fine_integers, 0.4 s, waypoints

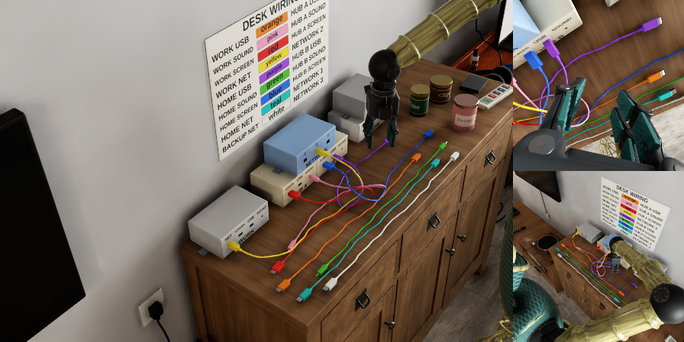R 625 -88 128, 1 0 -100, -72 -70 -1, 50. Camera -135 1241 1211, 54 -57 -62, -76 -65 -6
62496,-8774,12781,-28878,12215,-50,4999

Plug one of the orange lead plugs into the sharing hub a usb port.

57966,-17943,9130,-24240,19984,67,4999
